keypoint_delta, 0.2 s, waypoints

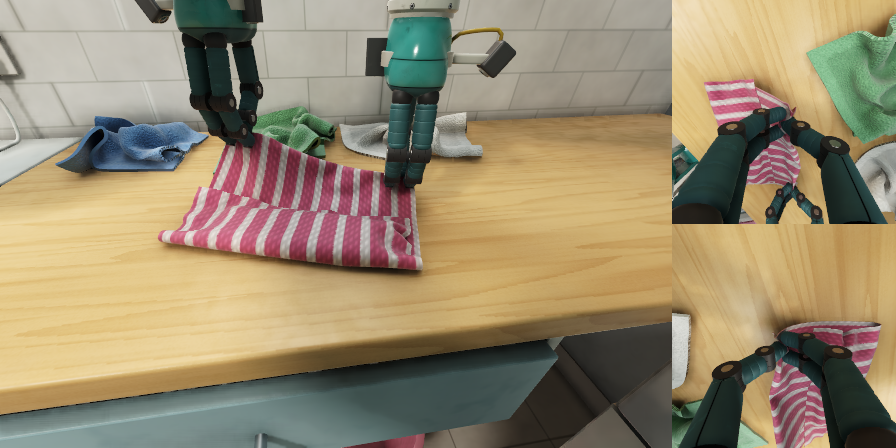R 74 142 303, 0 100 -3, -10 -3 -99, 0, tips 0 -5 143, 12 5 145, -12 5 145. L -110 100 331, 0 100 -2, 28 2 96, 0, tips 0 5 146, 12 -6 147, -12 -6 147. Base. Head -11 35. Camera 1059, 0 57 82, 100 0 0

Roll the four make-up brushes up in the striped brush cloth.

R498485494500500500500500500t500519489i500483491m500484492 L498500496500500500500500500t500471482i500521488m500523488 B500500500
